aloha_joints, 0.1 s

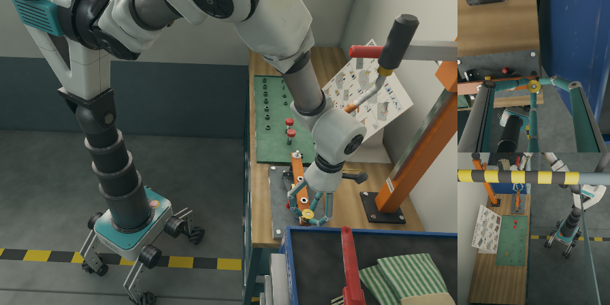R joints 28 129 -87 115 114 -33 161, 65 -705 895, 0 0 -100, -99 12 0, 25, tips 0 -18 198, 15 10 199, -18 9 199. Torso joints 400. Base. Camera -421 -735 1583, 60 34 -72, 51 -86 2
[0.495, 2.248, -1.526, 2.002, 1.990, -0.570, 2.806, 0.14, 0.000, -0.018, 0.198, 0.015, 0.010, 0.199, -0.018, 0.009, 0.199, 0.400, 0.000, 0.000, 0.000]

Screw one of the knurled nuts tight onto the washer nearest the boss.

[0.514, 2.252, -1.536, 2.011, 1.958, -0.572, 2.699, 0.14, 0.000, -0.019, 0.198, 0.016, 0.011, 0.199, -0.019, 0.009, 0.199, 0.400, 0.000, 0.000, 0.000]
